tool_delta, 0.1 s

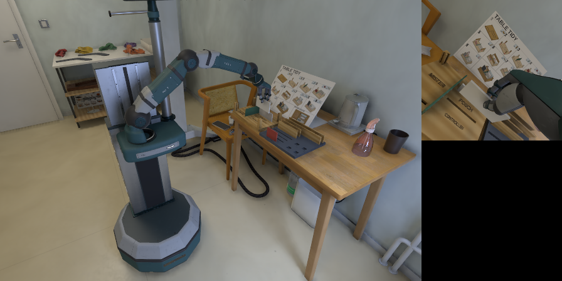R 304 572 1276, 4 100 -1, 88 -3 48, 1, tips 15 40 124, 23 56 125, 6 55 125. Base. Camera 1475, -1 56 83, 100 2 0

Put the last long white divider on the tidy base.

R504502500499500500499t501509497i499496498m500495497 B500500500
